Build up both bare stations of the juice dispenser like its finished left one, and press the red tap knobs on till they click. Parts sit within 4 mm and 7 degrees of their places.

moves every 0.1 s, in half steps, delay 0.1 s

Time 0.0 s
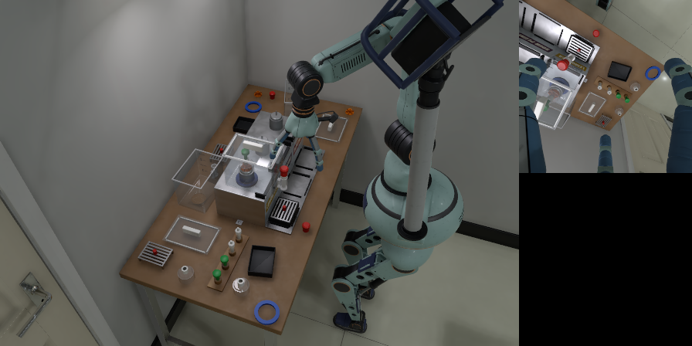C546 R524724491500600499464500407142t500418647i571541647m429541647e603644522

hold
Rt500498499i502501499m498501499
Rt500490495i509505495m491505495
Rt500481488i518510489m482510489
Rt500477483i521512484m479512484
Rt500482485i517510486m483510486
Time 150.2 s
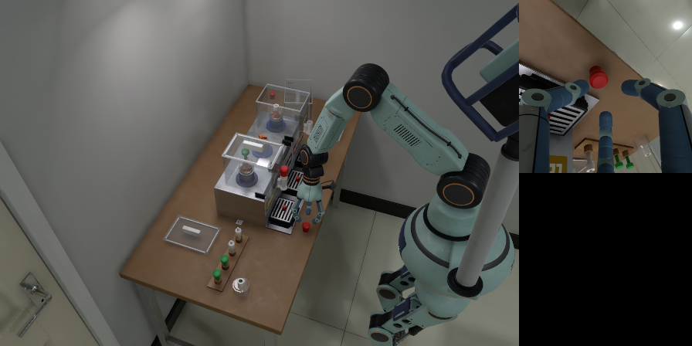C546 R535817504495596473481472406046t500469647i526515647m474516646e567676503

R497540500
R499540499t500501500i499500500m500499500
R500534500t500505498i494497498m505497498
R500526500t500504500i497498500m503498500
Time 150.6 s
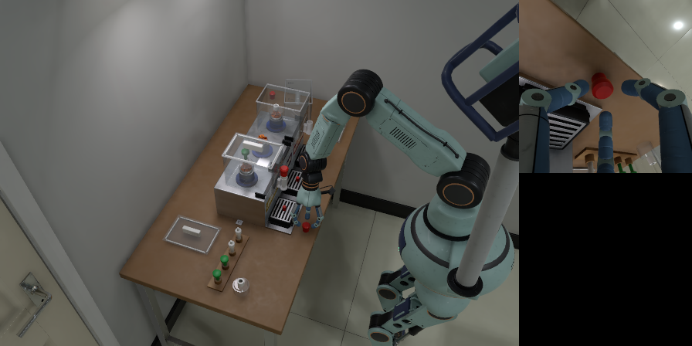C546 R535824504495596473481472406045t500469647i526515647m474516646e563683505

R500516500t500506498i493496498m507496498
Rt500500501i501500501m500500501
hold
Rt500503501i497498501m502499501
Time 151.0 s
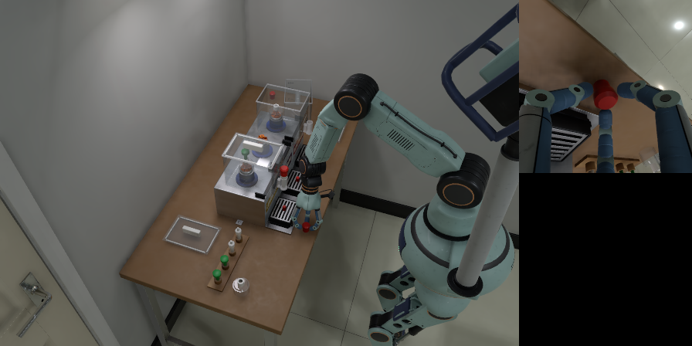C546 R535828504495596473481472406035t500474646i522513646m478513646e562686505

Rt500511500i491495500m509495500
Rt500512500m510494500
Rt500504498i495497498m505497498
Rt500507495i489493493m511493493
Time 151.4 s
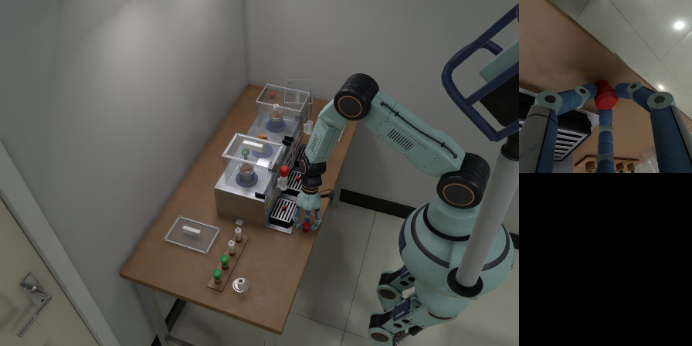C546 R535828504495596473481472406026t500480648i519511648m481511648e562686505

Rt500512492i482489488m518489488
Rt500514493i482490489
Ri483491491m517491491
hold
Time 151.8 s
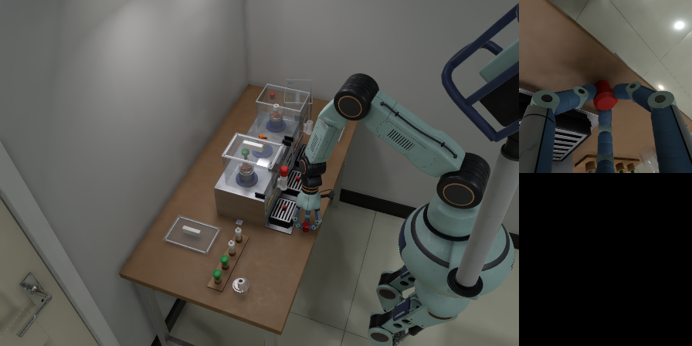C546 R535828504495596473481472406024t500479646i517509646m482510645e562686505

hold
R499478499
R494454494501502499500
R486432486503506500500
R479418476500508500500
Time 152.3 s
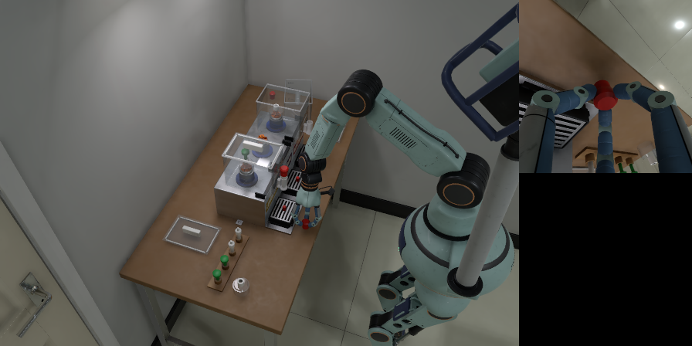C546 R534821503495596474480473406024t500479646i518509646m482510645e563682504

R468414470501512499500
R456422462501516499500
R444436455501518499500
R434446450501520499500
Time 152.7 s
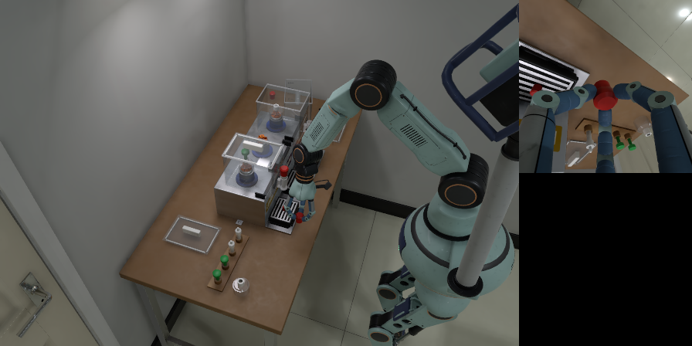C546 R526804496492597476470474408024t500479646i518509646m482510645e569668494

R427458452501524499500
R421470454503526500500
R417482459503526500500
R412490463500526500500
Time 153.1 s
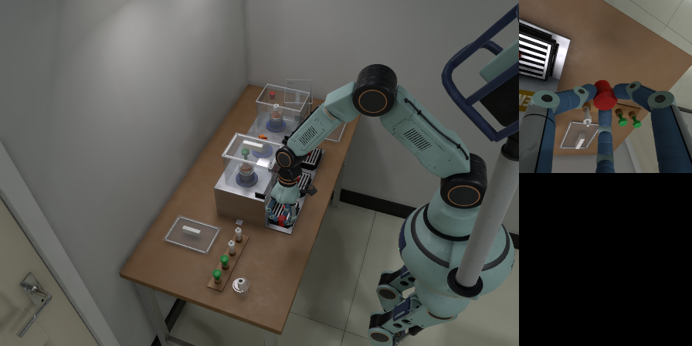C546 R509795485489597479454477414024t500479646i518509646m482510645e567665484

R410498469500526500500
R407506474501524501500
R404512483500518503500
R404518488500512503500
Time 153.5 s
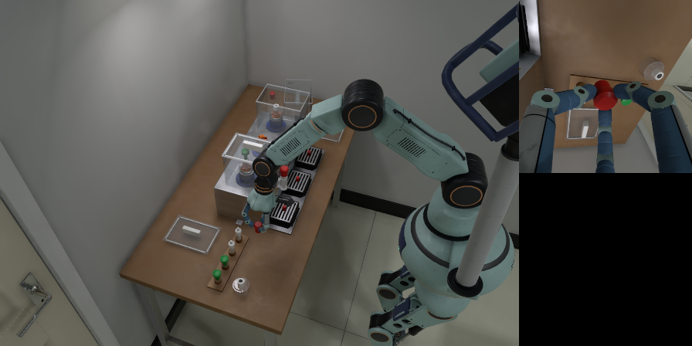C546 R491795479487598482440478423024t500479646i518509646m482510645e560673479

R412526494501508501500
R425532498
R448532501
R467528501
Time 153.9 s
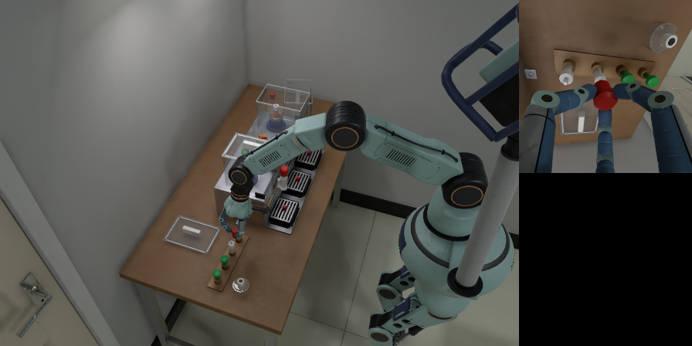C546 R470801477486598484435478427024t500479646i518509646m482510645e551688477

R487514501
R497504500
hold
hold
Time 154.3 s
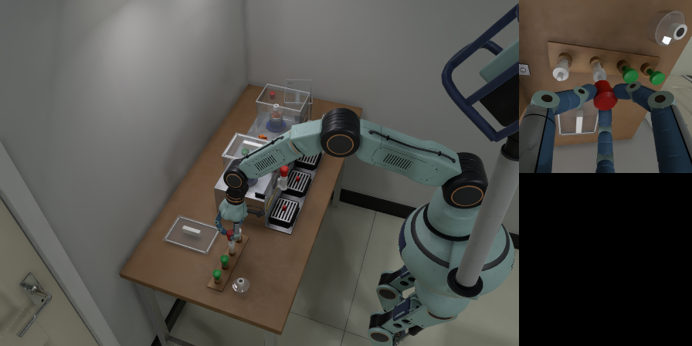C546 R468804478485597484436478427024t500479646i518509646m482510645e548694478

R500504500499500501500
R500508500
R500510500499500499500
R499510499499500499500
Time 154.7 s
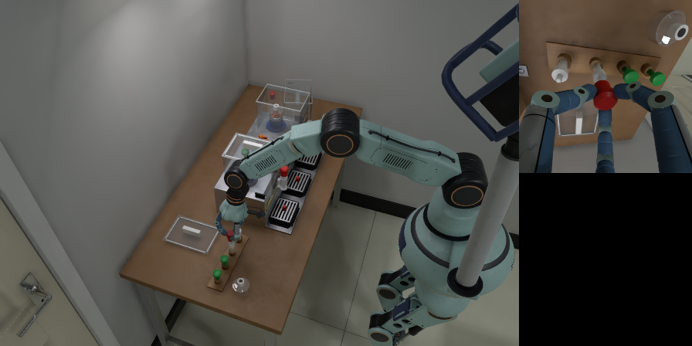C546 R468805478485597483436477427024t500479646i518509646m482510645e548694478

R499512499
R500510500
R500510500
R500512500i483492491m517492491
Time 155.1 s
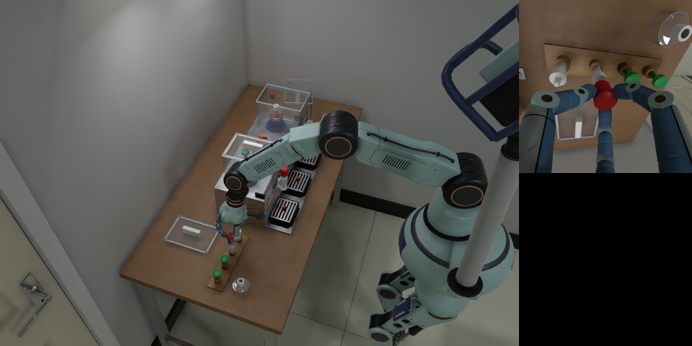C546 R468807477485597482435477427024t500479646i518509646m482510645e547696478

R500510500
hold
R500500500
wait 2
Rt500522488i473486482m527486482
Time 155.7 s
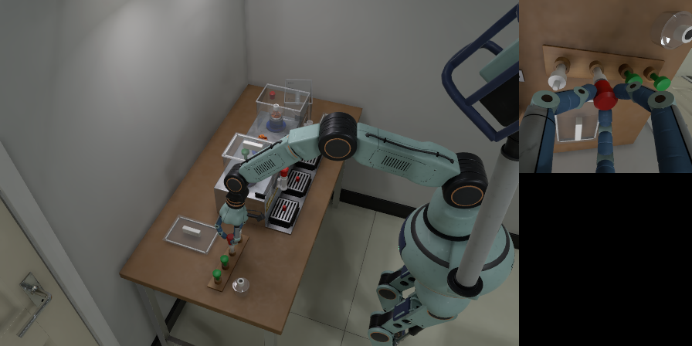C546 R468809477485597482435477427024t500479646i517509646m482510645e547698478

R500502500t500535475i459478462m540477462
R500506500t500541466i454475447m546474448
R500508500
R500510500t500539468
R500512500t500538470i454474448
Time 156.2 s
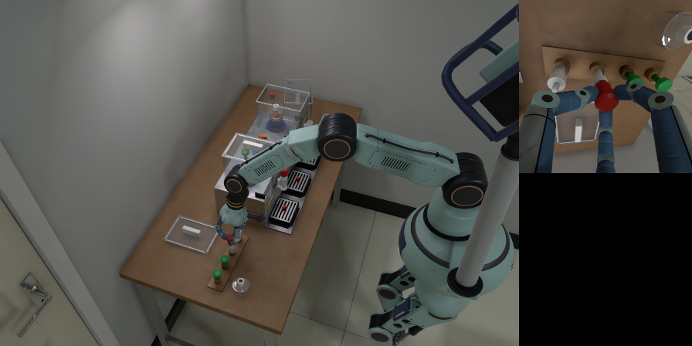C546 R468810477485597482435477427022t500482644i517510645m483510645e547698478

R500512500m546473448
R500514500
R501518499
R501522499
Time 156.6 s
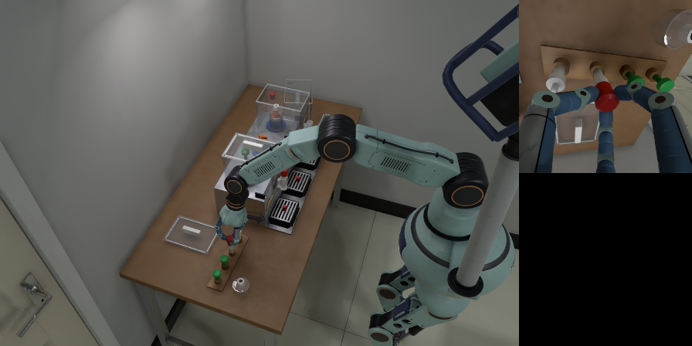C546 R467811477484597482436477427022t500483643i516511645m483511645e546699478

R503528500
R503530500
R504534499
R503538497
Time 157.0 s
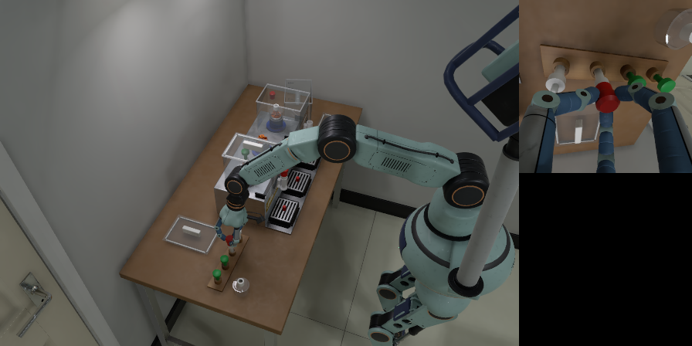C546 R467812478484597482436476427022t500484643i516512644m483511645e546700478

R503542497
R504546499
R494504500500500500500
Rt500533475i456469450
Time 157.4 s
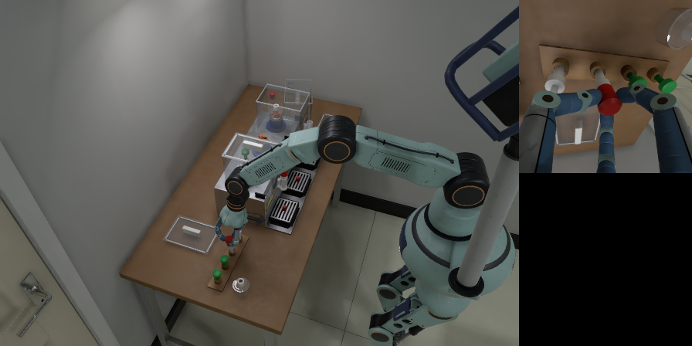C546 R467812478483597482436476427022t500487640i516514644m482512645e546701478

hold
hold
hold
hold
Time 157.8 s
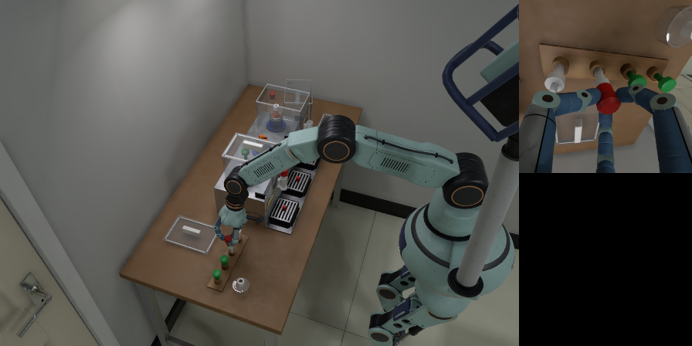C546 R466812478483597482436476427022t500486641i515514644m481511645e546700478

R500506500
hold
R500488500t500530479i459472459m544475457
R500462500t500526483i463474467m540477465
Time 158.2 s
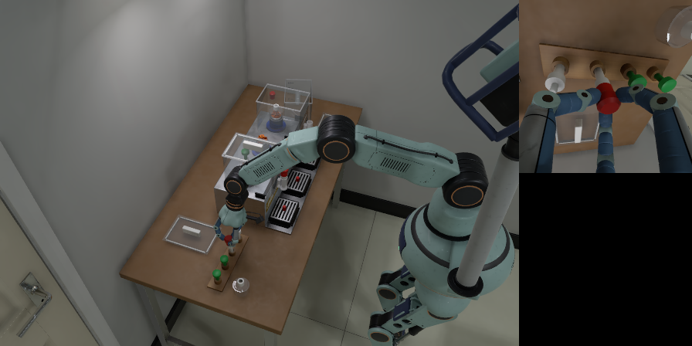C546 R467812478484597482436476427022t500485641i515513644m481511645e546700478

R503430500t500524485i466476472m538480470
R510408501t500523487i468478475m535481474
R525402506t500522488i469479477m533482476
R542406511t500521488i470481479m532483478
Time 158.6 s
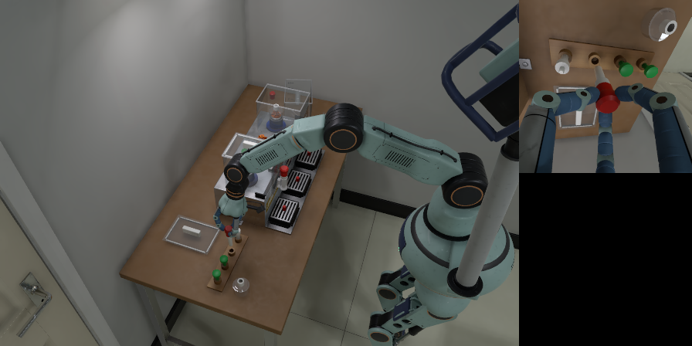C546 R467798478483597482436476427023t500484643i516512645m481511645e550690478

R557416514t500521488i471482480m531484479
R566422519m530484480
R571424523i472482481
R572426524i472483481m530485481
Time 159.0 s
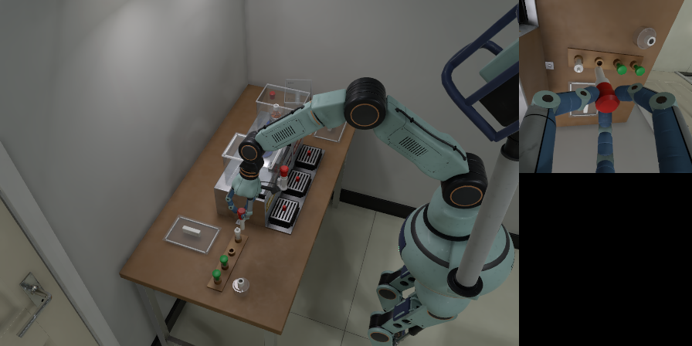C546 R481777482483597482436475427023t500483643i516512645m481510645e561671479

R573428526500500497500m529485481
R573430529
R573430534500502497500
R575432536i473483482m529485482
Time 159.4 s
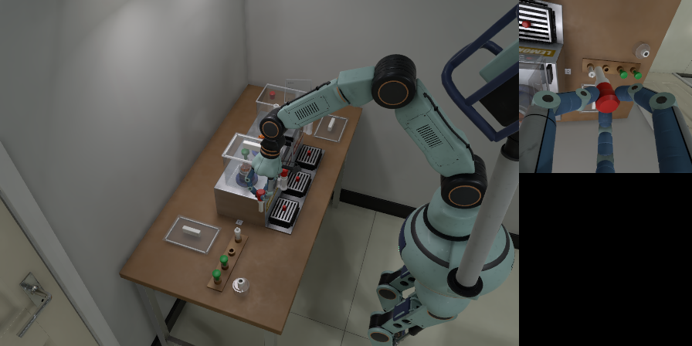C546 R497761488483597483436476427023t500483643i516512645m481511645e576655479

R575440541500508497500
R578450547500516497500
R578464553501522496500
R575476558501526496500
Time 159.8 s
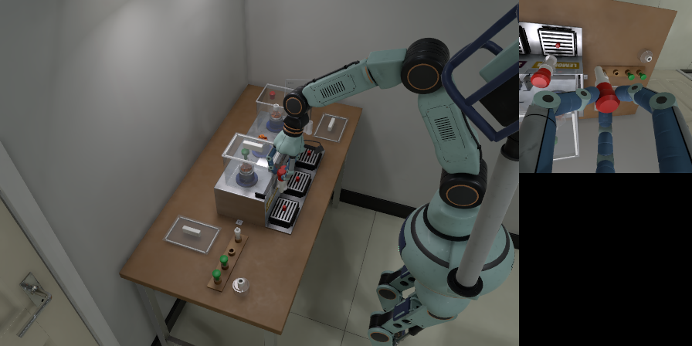C546 R511750496482597484431476432023t500483643i516512645m481511646e593645479

R572484564501530496500
R568488568501530496500
R562490571501530496500
R558494575501532496500
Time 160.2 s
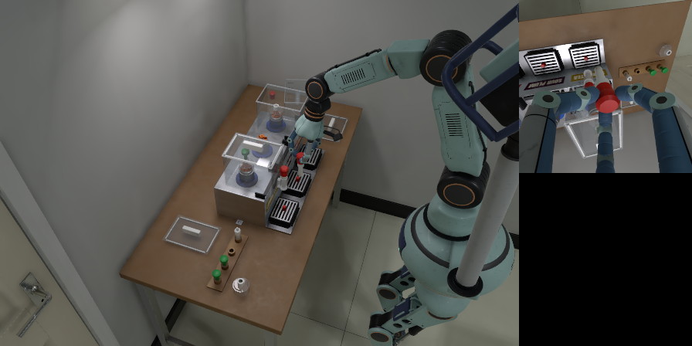C546 R529745511481598489416478450023t500483643i516512645m481511646e604640479

R551496579503532497500
R544498581503532497500
R538498586501532499500
R534500591501530499500m528484482
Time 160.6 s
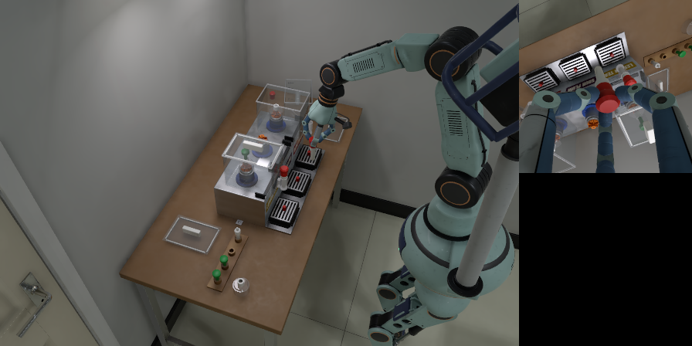C546 R540744529481598494406480472023t500483643i516512645m481511646e608639482

R528502591503530500500
R521504592503530500500
R515506595503530500500
R511508596501530501500
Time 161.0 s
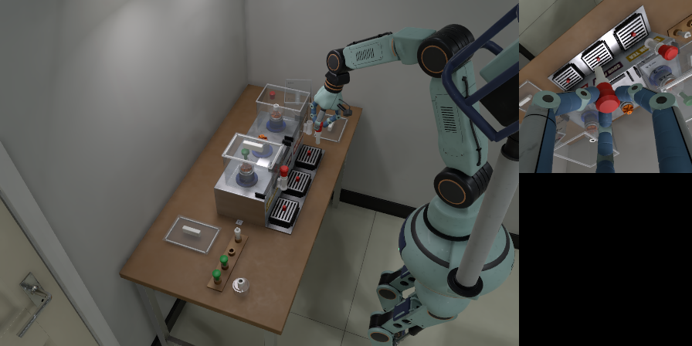C546 R545745550480598499402480494023t500483643i516512645m481510646e607641490

R505512596501528501500
R500512599503528503500
R497514599503528503500t500522487i473483483m528485483
R493518600503526503500
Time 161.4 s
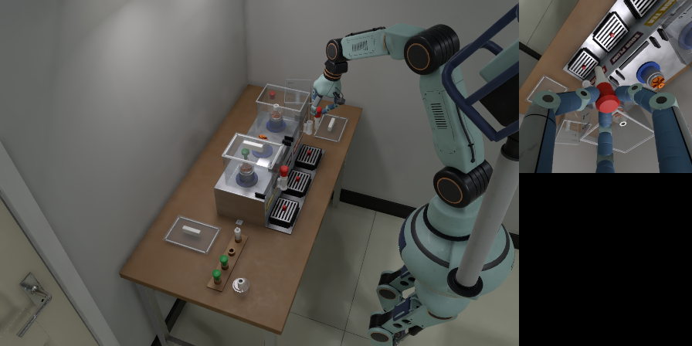C546 R546747572479598504404478516023t500483643i516512645m481510646e603648502

R488524593501524504500
R487530583501522504500
R488532562501516501500
R494530540501510501500
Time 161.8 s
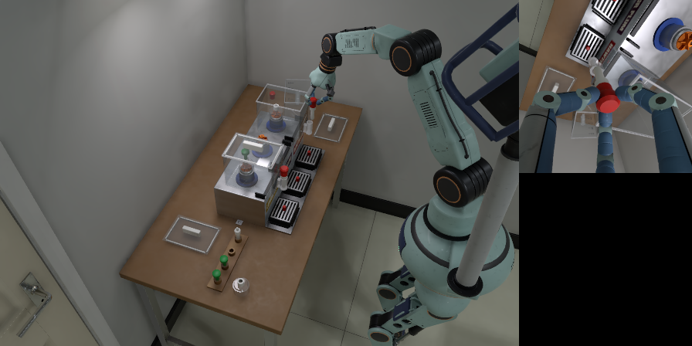C546 R544753591478597508408477532023t500484643i516513646m481511646e598658515

R496520518
R497508506501502501500
hold
hold
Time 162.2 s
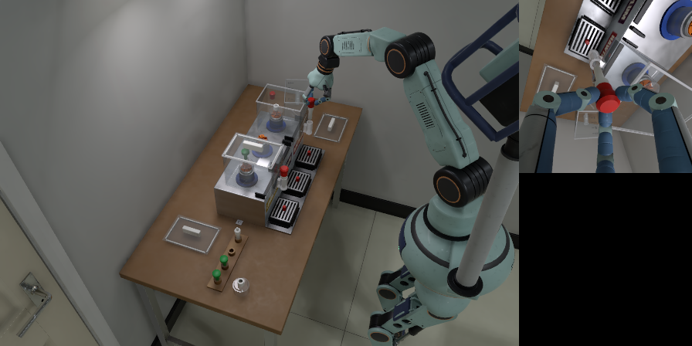C546 R543756595478597509410476535023t500484643i516513646m481511646e597663520

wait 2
R501504499
R501510499501500501500
R500512497
R500510497
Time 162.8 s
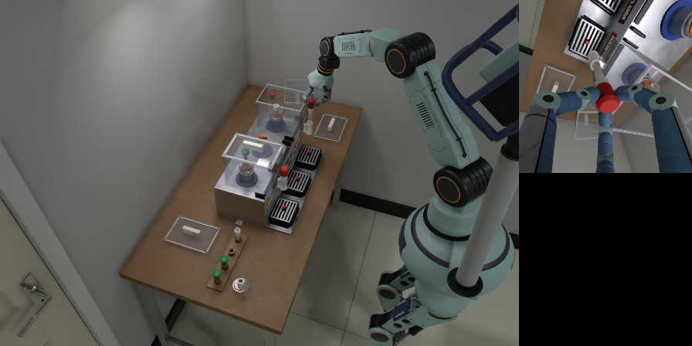C546 R543757595477597510410475535023t500484643i516513646m481511646e597662520

R501512499
R500512500
R500512500
R500510500
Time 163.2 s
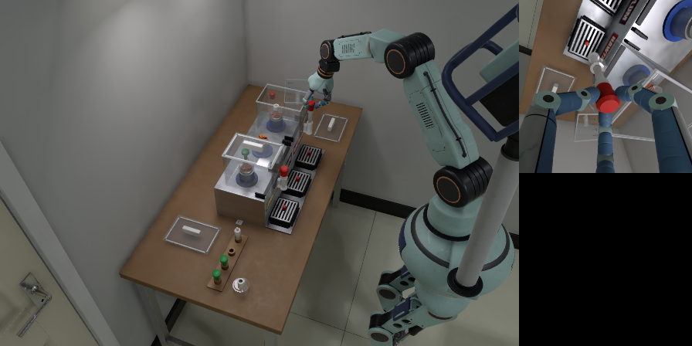C546 R543760595477597510410475535023t500484643i516513646m481511646e597663520

R500510500t500522486i473483482m528485484
R500512500
R500512500
R500510500
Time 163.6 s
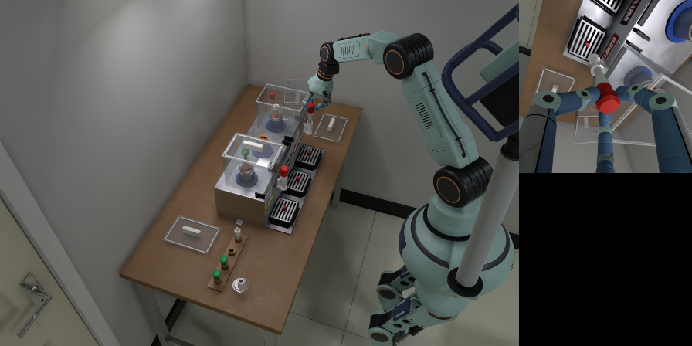C546 R543762595477597510410475535023t500484643i516513646m481511646e596664521

R500510500
R500512500
R500512500
R500512500
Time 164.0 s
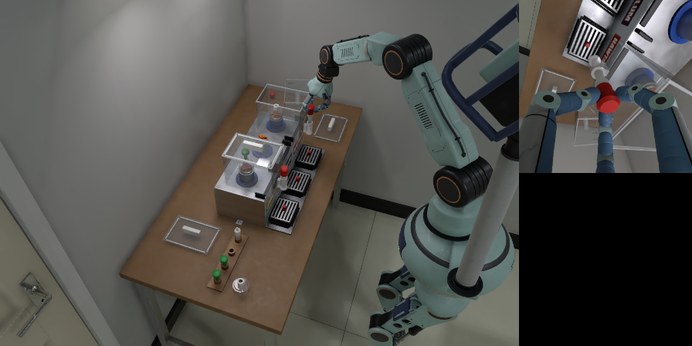C546 R543765595477597510410475535023t500484643i516513646m481511646e596665521

R500512500
R500512500
R500510500
R500510500
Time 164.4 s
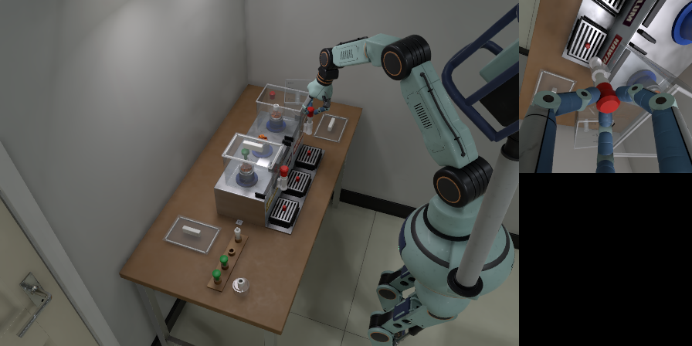C546 R543768595477597510410475535023t500484643i516513646m481511646e595666522

R500512500
R500512500
R500510500
R500510500
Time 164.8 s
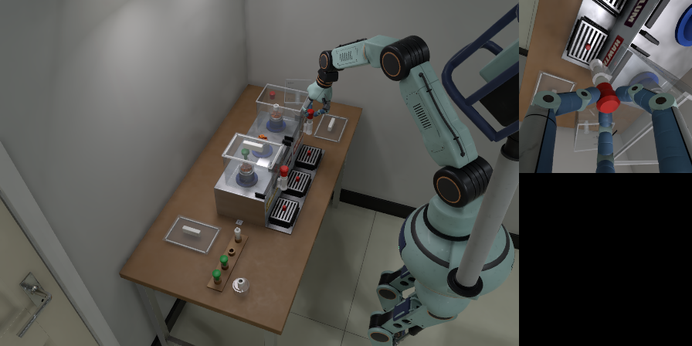C546 R543770595477597510410475535023t500484643i516513646m481511646e595667523

R500512500
R500512500
R500508500
hold
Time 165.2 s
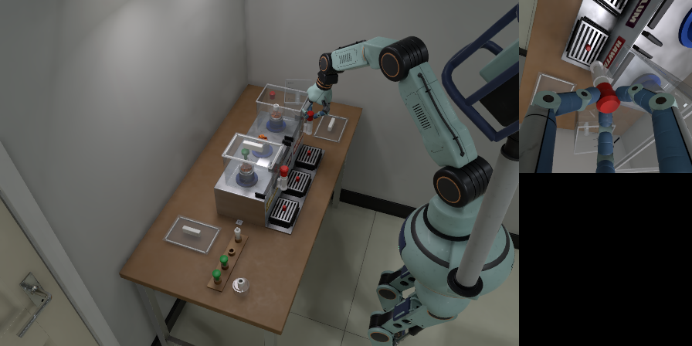C546 R543772595477597510410475535023t500484643i516513646m481511646e594668524

R500506500
hold
hold
R499500501500500500500
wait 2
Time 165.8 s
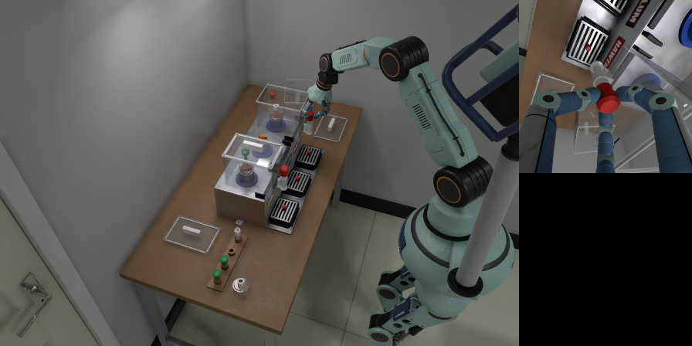C546 R543772595477597510410475535023t500485643i516513646m481511646e595667523

R500502500
Rt500514492i483488490m518490491
Rt500502499i497498499m503498499
Rt500498500i501501500m499501500
Rt500496500i503502500m497502500
Rt500493501i506503500m495503500
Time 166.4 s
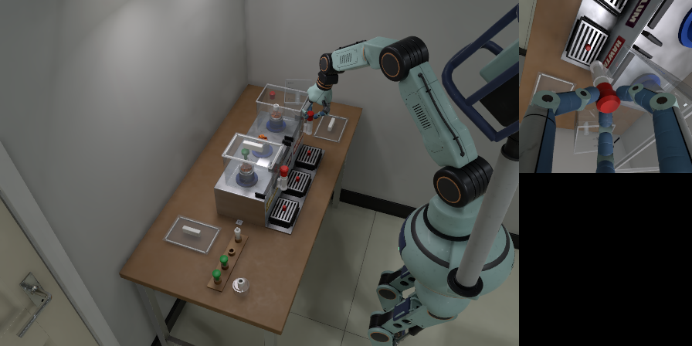C546 R544772595477597510410475535026t500483643i517514646m479512647e595667523

Rt500489502i508502500m494503499
Rt500492503i509502501m496502500
Rt500495502i509502501
R499490501t500498502m498502501
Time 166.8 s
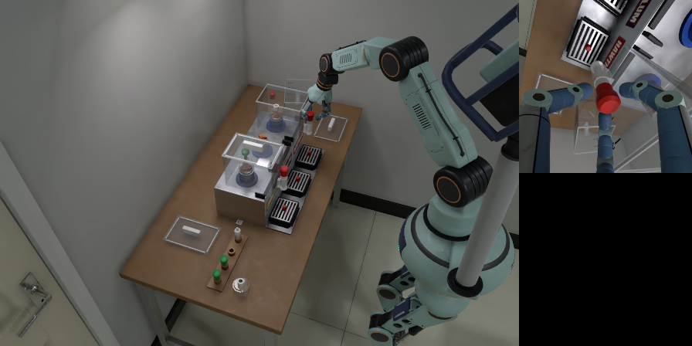C546 R544772595477597510410475535040t500473645i524515646m475514646e595668523

R499470499i505502501
R499446496t500499500
R499422490t500499500i501501500m500502500
R500412477499500499500t500503500i496499500m504499500
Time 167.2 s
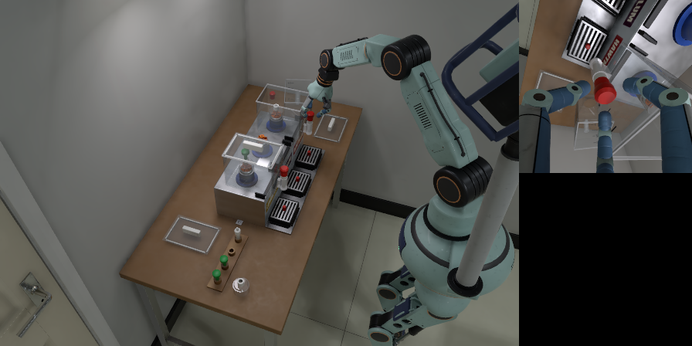C546 R544766595477597510410475535046t500471647i530515647m473514647e596665521

R500424455i495499500
R499448434499500496500i495498500
R496470411499500496500i497499499m502499499
R493484397499500496500i497499500m501499500
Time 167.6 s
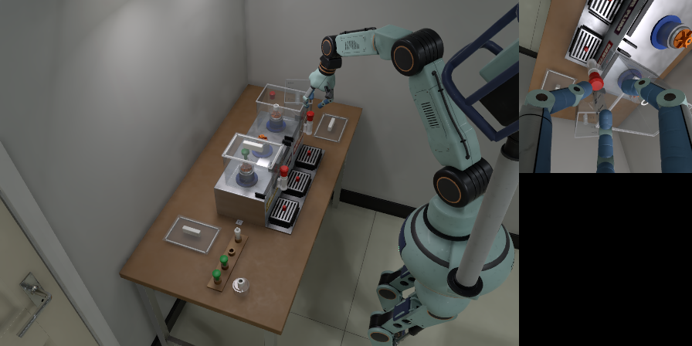C546 R543750585478597510410476535040t500473647i526515647m476514647e599655511

R492496392496500496500
R489502392496500496500i498499500
R486506395497500494500
R482508394
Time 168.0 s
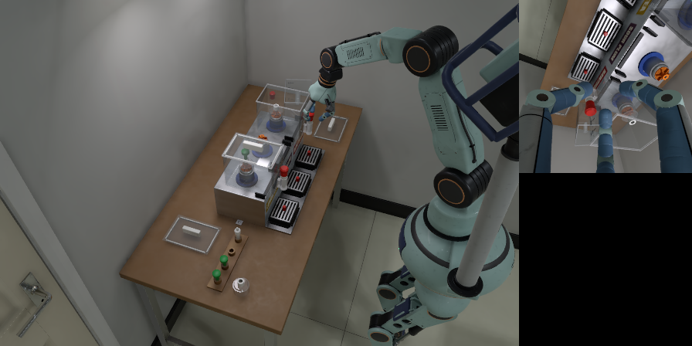C546 R542749562481598509409479536037t500474647i524514647m477513647e601646497

R479512397496498496500
R476514397496498496500
R472516398496500496500
R471516399
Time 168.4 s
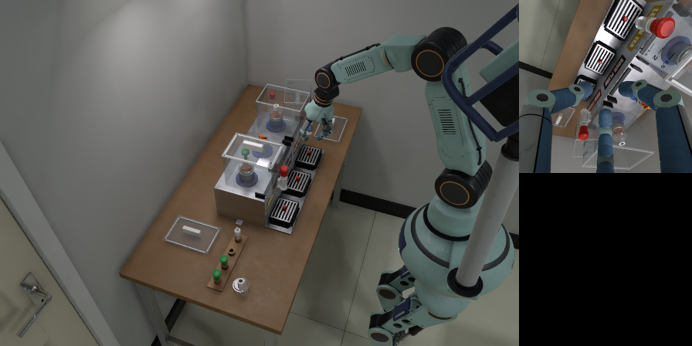C546 R537751539484599507408483536037t500474647i523513646m477513647e602642487

R465518399497500497500
R464522401496500496500
R461524404496500496500
R456526405497498497500
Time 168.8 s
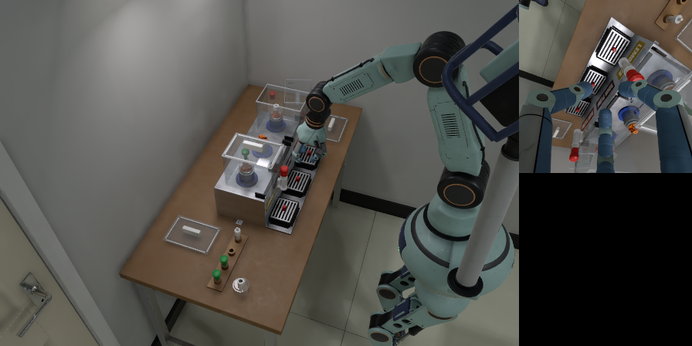C546 R531755519487599506408486536037t500474647i523513646m477513647e600642480

R454528408497498497500
R454534411496500496500
R451542414496500496500
R449548418497500497500
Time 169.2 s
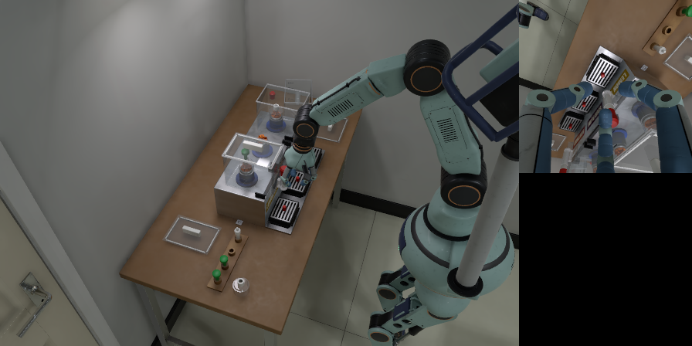C546 R521762496491600504407490536037t500474647i523513646m477513647e591645476

R449552421497500497500
R447552423
R444554426499500499500
R444556429497500497500
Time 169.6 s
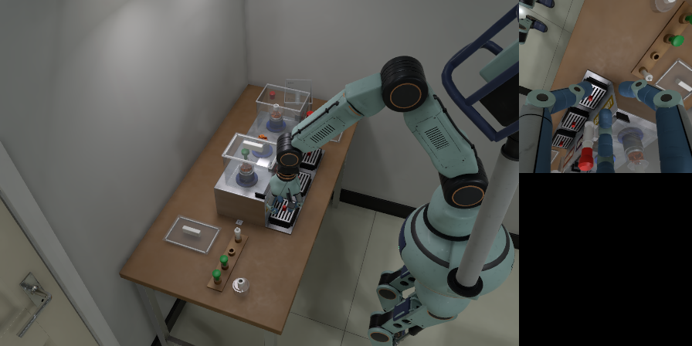C546 R511772480494600503407493536037t500474647i523513646m477513647e578653471

R444558429497500497500
R442558431497500497500
R441560435
R438560438499500499500
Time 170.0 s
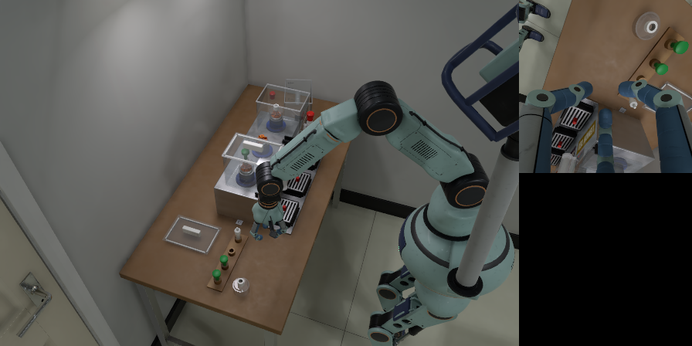C546 R497786462497600502407497536037t500474647i523513646m477513647e563666464

R438562438497500497500
R441564443
R446566452497498500500
R456562462
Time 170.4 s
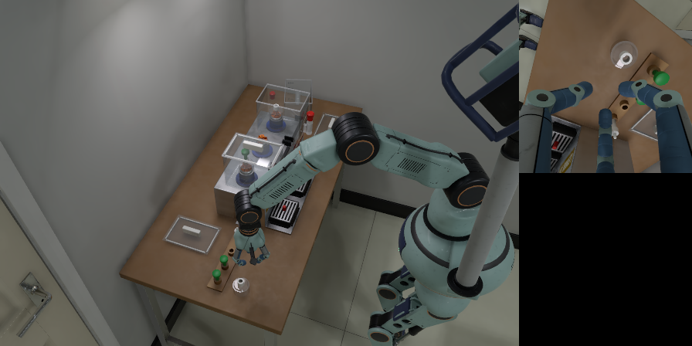C546 R483800448500600501407500537037t500474647i523513646m477513647e552684457

R470550476500500500500
R483532486
R494514494499500501500
hold
